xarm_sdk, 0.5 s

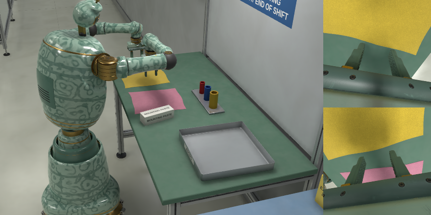R 515 -75 75, -1 0 -100, 88 -47 -1, 52. L 586 147 78, 1 -1 -100, -92 40 -2, 52. Base. Camera -818 -1651 1048, 58 64 -50, 74 -67 0
right.set_servo_cartesian([515.0, -74.7, 74.7, -179.5, 0.6, 62.0])
right.set_gripper_position(400)
left.set_servo_cartesian([586.1, 146.7, 77.7, -179.1, -0.3, -113.8])
left.set_gripper_position(400)
base.move(0.0, 0.0, 0.0)

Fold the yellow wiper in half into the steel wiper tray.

right.set_servo_cartesian([501.3, -46.1, 70.5, -179.3, 0.3, 64.8])
left.set_servo_cartesian([591.6, 140.6, 72.4, -179.6, -0.6, -115.0])
